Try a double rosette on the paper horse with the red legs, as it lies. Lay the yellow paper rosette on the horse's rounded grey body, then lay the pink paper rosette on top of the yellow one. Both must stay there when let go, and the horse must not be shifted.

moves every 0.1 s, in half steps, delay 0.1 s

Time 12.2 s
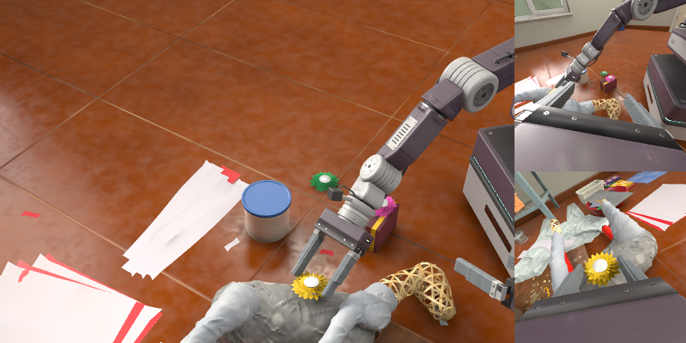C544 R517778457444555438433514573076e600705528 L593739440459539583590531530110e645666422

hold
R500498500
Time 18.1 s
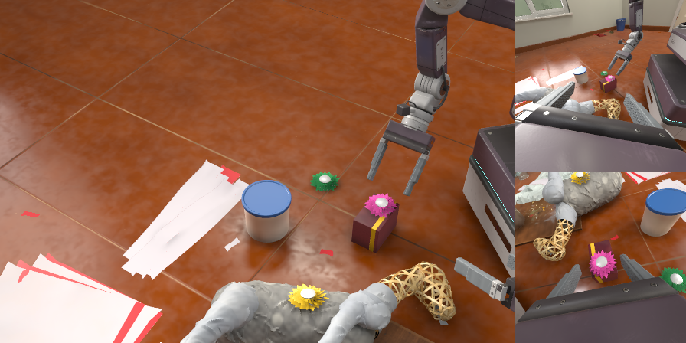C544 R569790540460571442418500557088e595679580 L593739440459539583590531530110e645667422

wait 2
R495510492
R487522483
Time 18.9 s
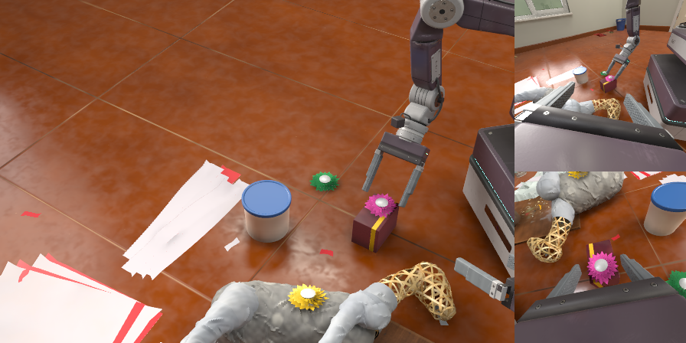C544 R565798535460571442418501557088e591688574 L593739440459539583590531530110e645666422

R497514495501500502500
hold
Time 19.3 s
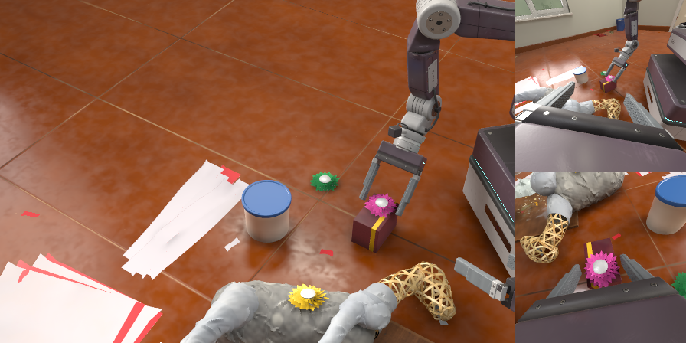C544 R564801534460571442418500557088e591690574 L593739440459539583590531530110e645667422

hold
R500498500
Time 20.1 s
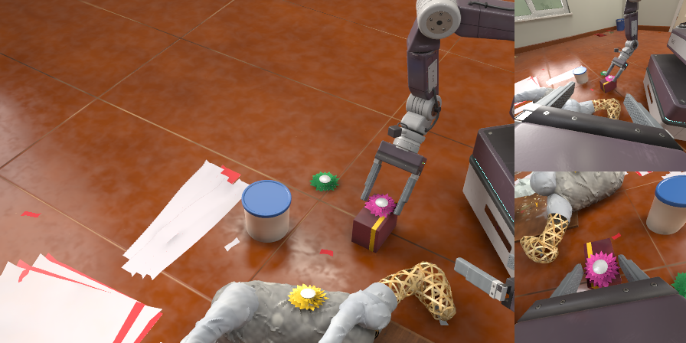C544 R564801534460571442418500557079e591690573 L593739440459539583590531530110e645667422

hold
R500498500500500500497
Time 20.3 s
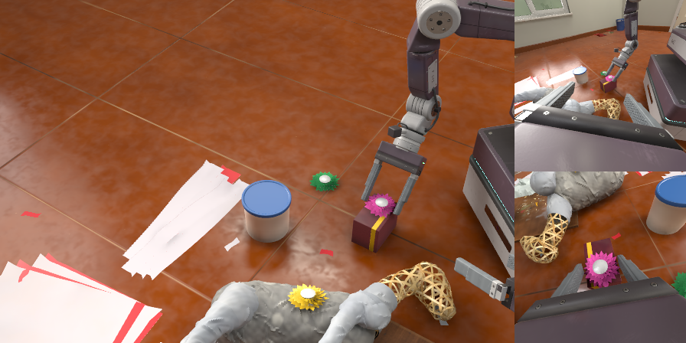C544 R564801534460571442418500557077e591689573 L593739440459539583590531530110e645667422

hold
hold
hold
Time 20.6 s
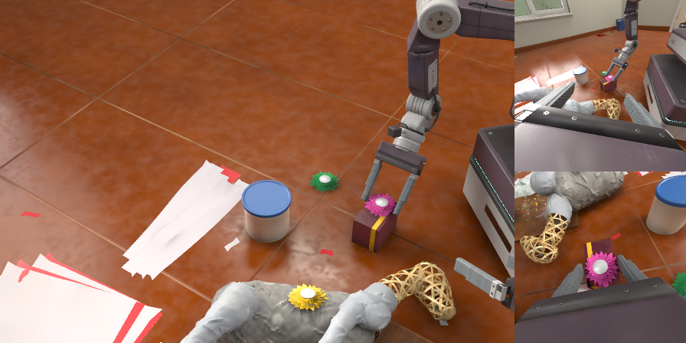C544 R564801534460571442418500557076e591689573 L593739440459539583590531530110e645667422

R500484500
R500464500
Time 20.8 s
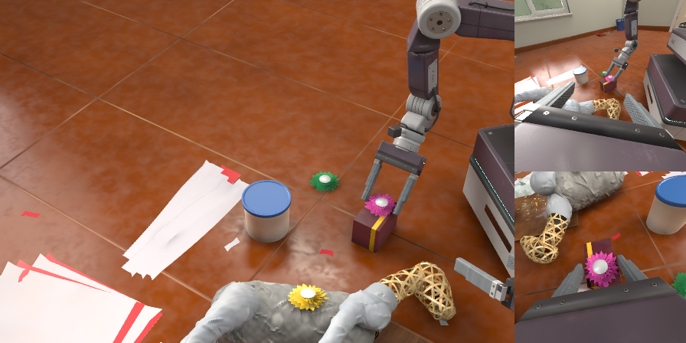C544 R564801534460571442418500557076e591689573 L593739440459539583590531530110e645667422

R498440497497502499500
R491422489496502500500
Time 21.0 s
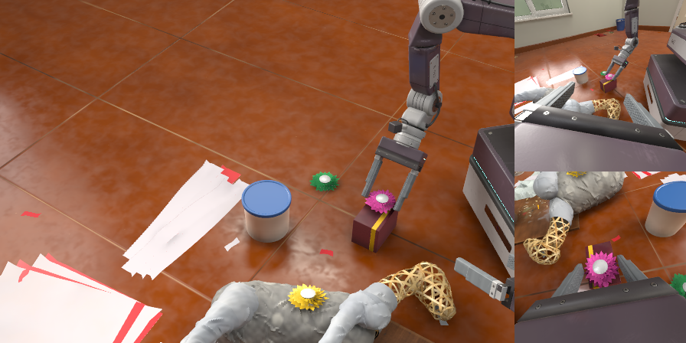C544 R564796534460571442418500557076e591686573 L593739440459539583590531530110e645667422

R480412472493504500500
R469414451493506500500
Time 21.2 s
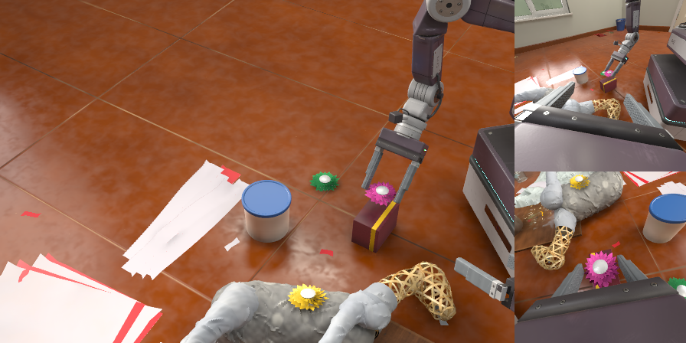C544 R562785531459570441419502559076e595674571 L593739440459539583590531530110e645667422

R458436430492508498500
R448458415490508499500
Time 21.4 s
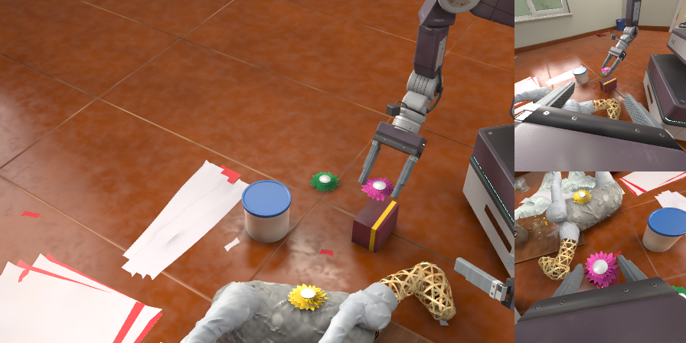C544 R559779526458569441420503560076e597671568 L593739440459539583590531530110e645667422

R444474408490508499500
R443482406488508500500
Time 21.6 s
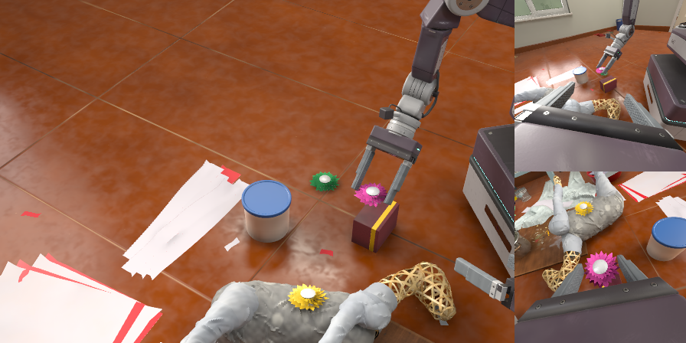C544 R553776517457567440422506562076e598668561 L593739440459539583590531530110e645667422

R442486404487510499500
R442488404487510499500
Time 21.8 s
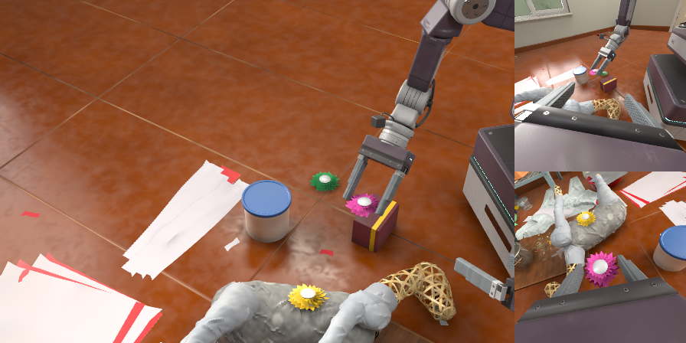C544 R547774507455565439424509565076e599669555 L593739440459539583590531530110e645666422

R440486405490510499500
R441488407490510499500
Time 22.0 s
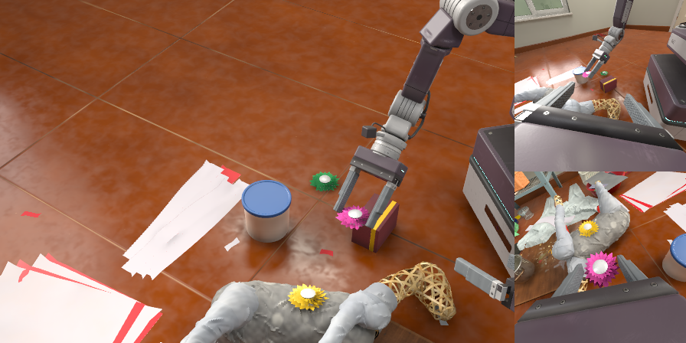C544 R539773494453563438427513567076e599674546 L593739440459539583590531530110e645666422

R443490406490510499500
R443494406491508501500
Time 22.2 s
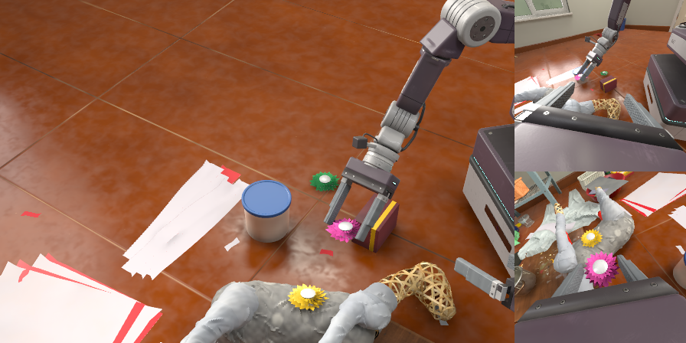C544 R533772484452561437430516569076e599678541 L593739440459539583590531530110e645666422

R441498407491508501500
R443504411491508501500
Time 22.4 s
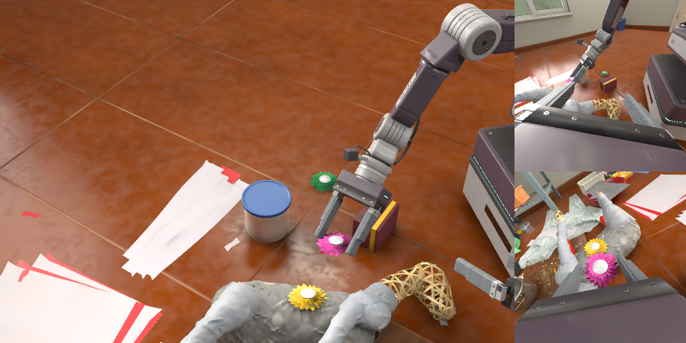C544 R527772474450559437431518570076e599684536 L593739440459539583590531530110e645666422

R450508421
R458512434497504502500
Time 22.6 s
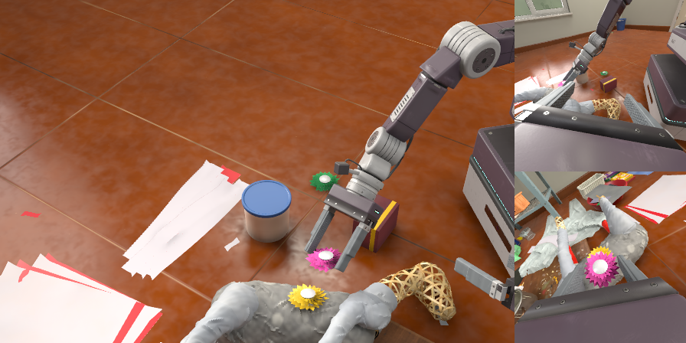C544 R522773465450558436432519571076e599692532 L593739440459539583590531530110e645666422

R467510452
R477508467
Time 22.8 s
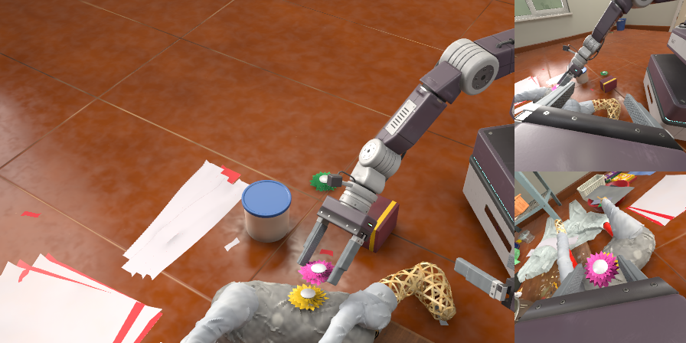C544 R519774461449558436433520572076e599696531 L593739440459539583590531530110e645666422

R486504485
hold
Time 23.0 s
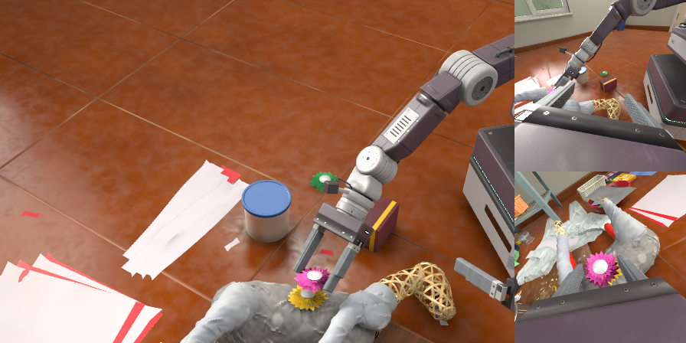C544 R517775457449557436433520572076e599703529 L593739440459539583590531530110e645666422

hold
R498498501
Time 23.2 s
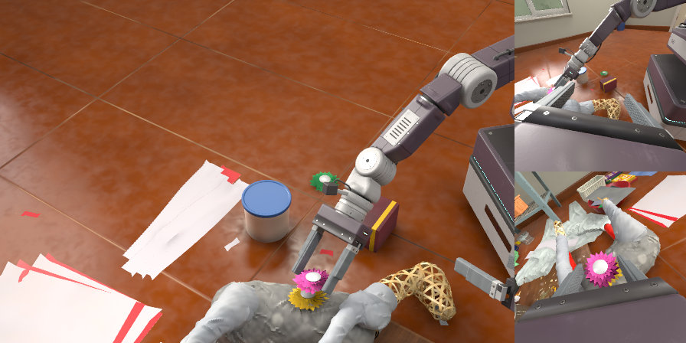C544 R517775458448557436433520572076e599703529 L593739440459539583590531530110e645666422

hold
hold
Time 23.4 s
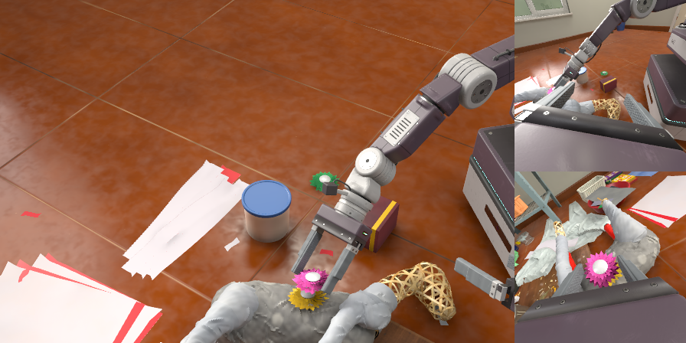C544 R517775457448557436433520572076e599703529 L593739440459539583590531530110e645666422

hold
R495508496
R490516492
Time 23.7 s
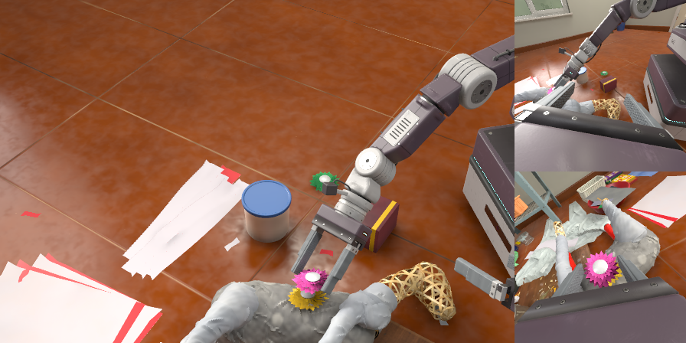C544 R516775457448557436433520572076e599705529 L593739440459539583590531530110e645666422

R492522491
R493522493
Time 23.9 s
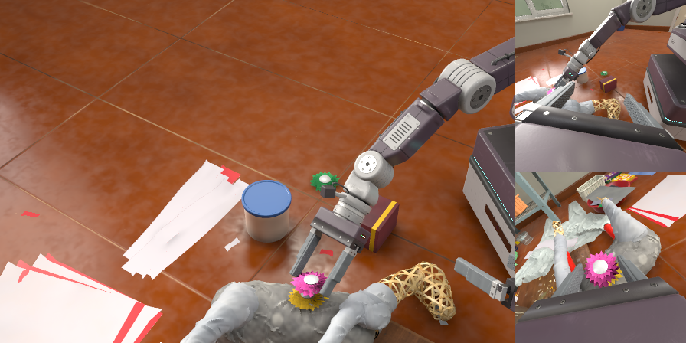C544 R516777457448557436433519572076e599708529 L593739440459539583590531530110e645666422

R496518498
R498512501
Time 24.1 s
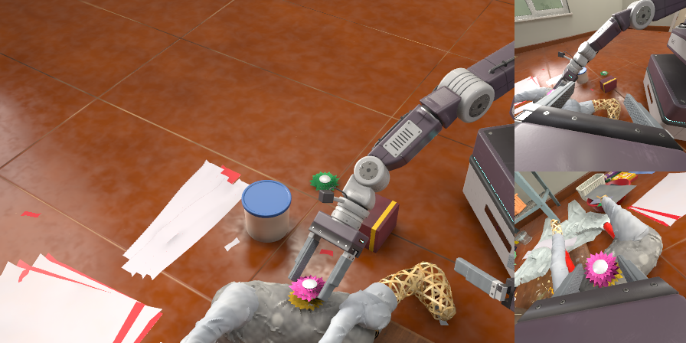C544 R515780456448557436433519572076e600716529 L593739440459539583590531530110e645666422

hold
R500500500
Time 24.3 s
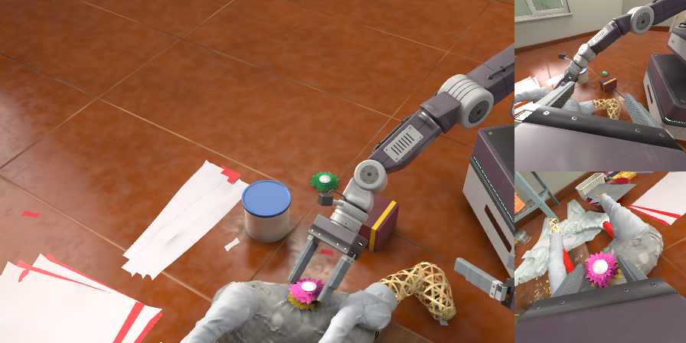C544 R515781456448557436433519572076e600718530 L593739440459539583590531530110e645666422

hold
hold
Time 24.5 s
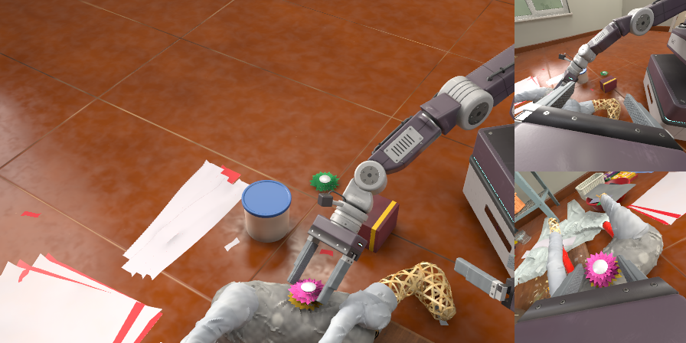C544 R514781456448557436433519572076e600718530 L593739440459539583590531530110e645666422

R500498500
hold
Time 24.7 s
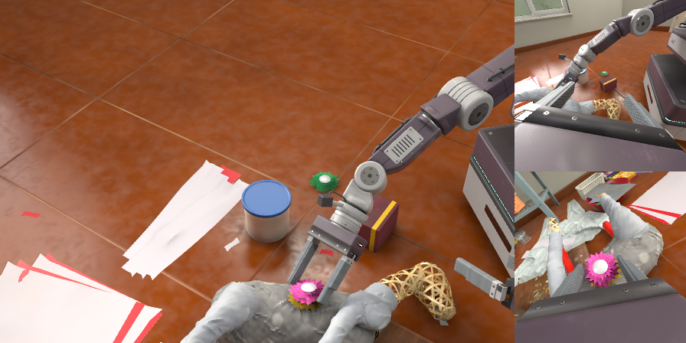C544 R515781456448557436433520572076e600718530 L593739440459539583590531530110e645666422

hold
hold
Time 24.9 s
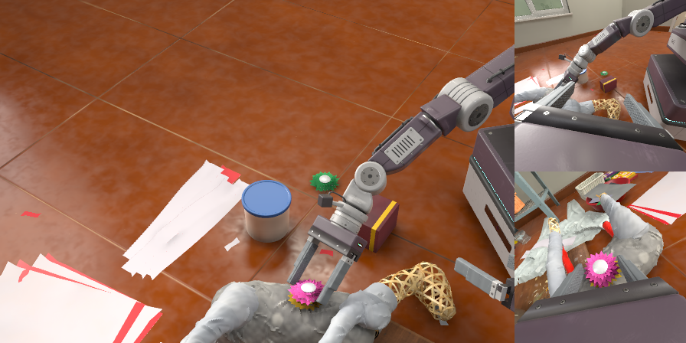C544 R514781456448557436433519572076e601719530 L593739440459539583590531530110e645666422

R501496502500500500509
hold
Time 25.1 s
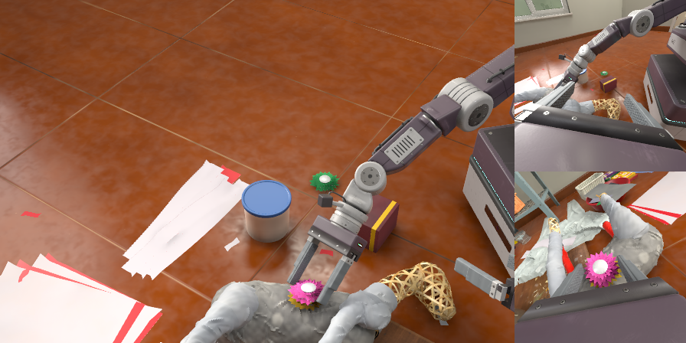C544 R514781456448557436433519572076e601719530 L593739440459539583590531530110e645666422

hold
R500498500
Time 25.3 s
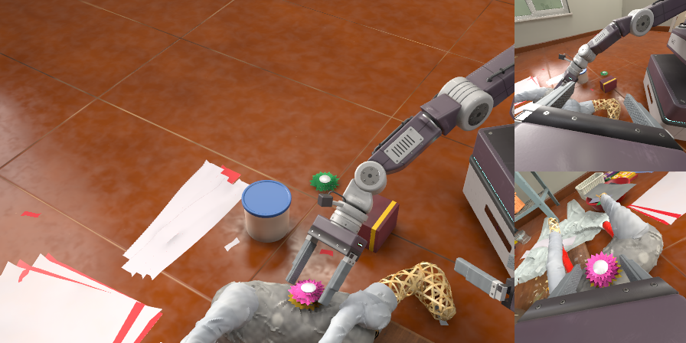C544 R514781456448557436433519572085e600718530 L593739440459539583590531530110e645666422

R503492501
R508480505
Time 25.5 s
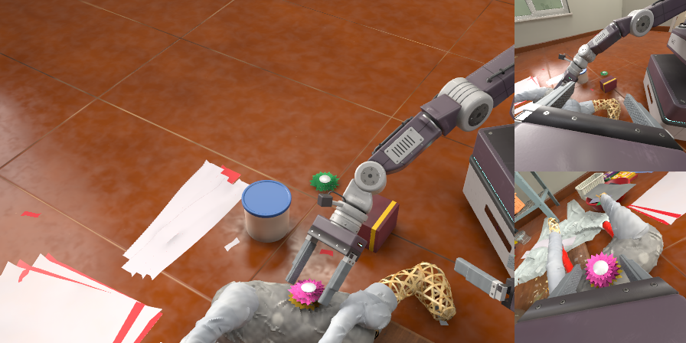C544 R514781456448557436433520572085e601719530 L593739440459539583590531530110e645666422

R514466510
R523460521
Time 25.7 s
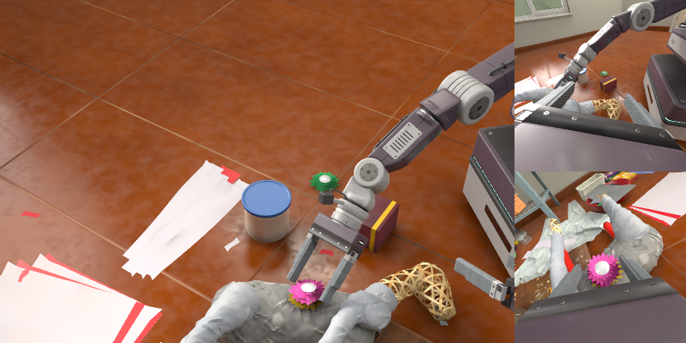C544 R515779456448557436433520572085e600714529 L593739440459539583590531530110e645666422

R533456529500500500525
R546452542
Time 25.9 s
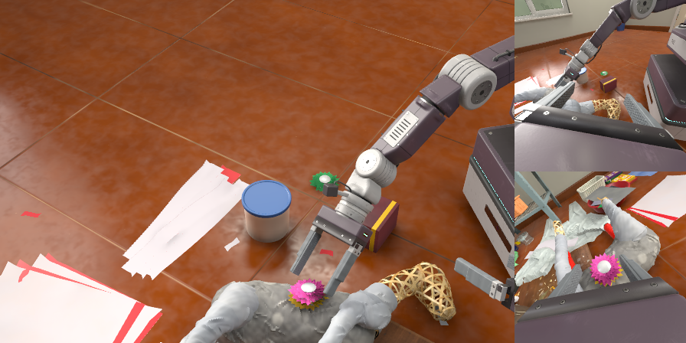C544 R518775458448557436433520572085e599704529 L593739440459538583590531530110e645666422

R557452552
R554456551
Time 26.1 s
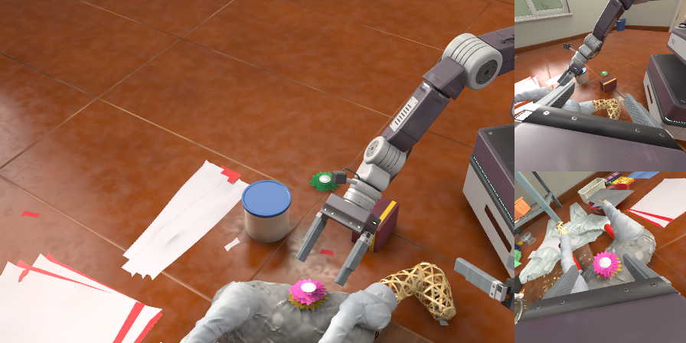C544 R523770463448557436434519572110e600692530 L593739440459538583590531530110e645667422

R546464539
R534476528
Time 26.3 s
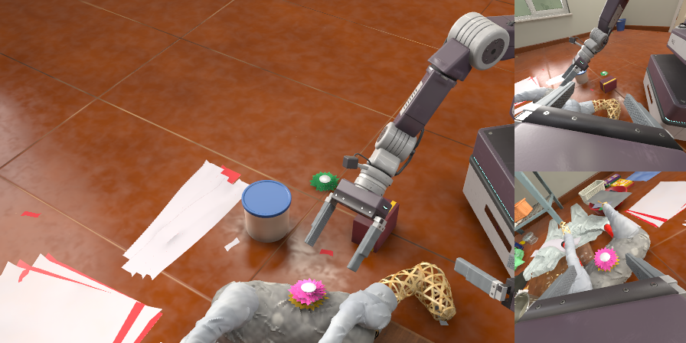C544 R528765468447557437434519572110e601682532 L593739440459538583590531530110e645667422

R523484518
R513490509
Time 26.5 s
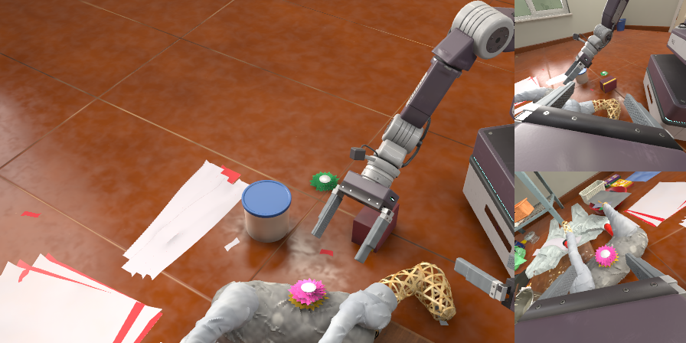C544 R532763471448557437433519572110e603675534 L593739440459538583590531530110e645667422

hold
R501498502
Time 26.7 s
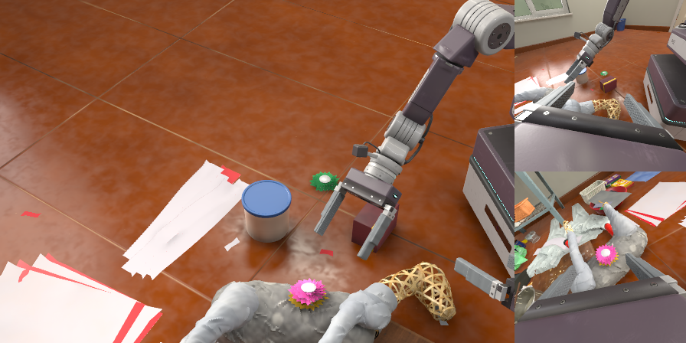C544 R532762471448557436433519572110e603675534 L593739440459538583590531530110e645667422

R501498502
hold
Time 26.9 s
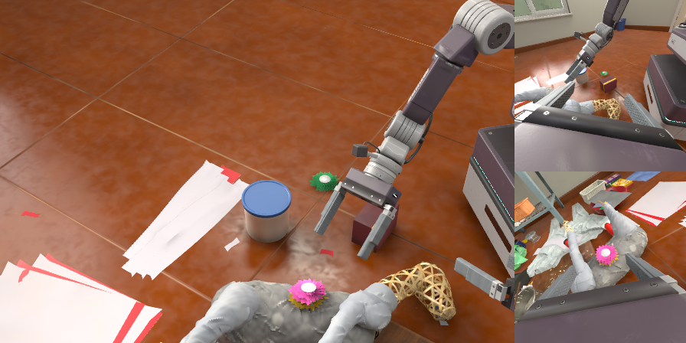C544 R532762472448557436433520572110e603674535 L593739440459539583590531530110e645666422

hold
hold
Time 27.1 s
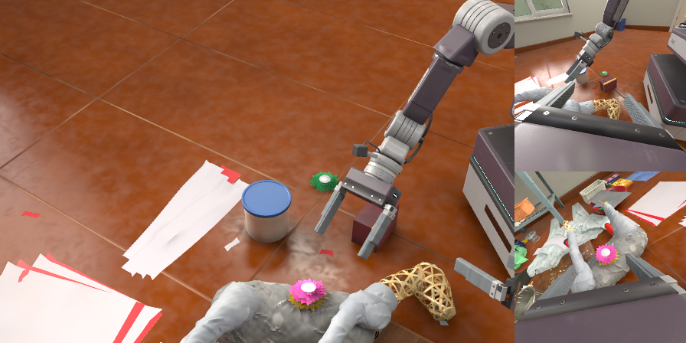C544 R532762472448557436433520572110e603674535 L593739440459539583590531530110e645666422

hold
hold
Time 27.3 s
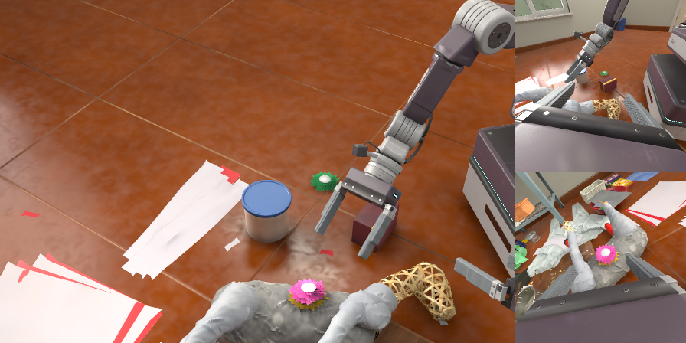C544 R532762472448557436433520572110e603674535 L593739440459539583590531530110e645666422

hold
hold
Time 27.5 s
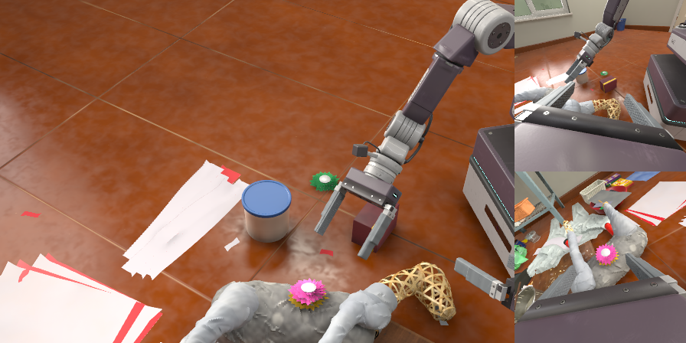C544 R532762472448557436433520572110e603674535 L593739440459539583590531530110e645666422

done
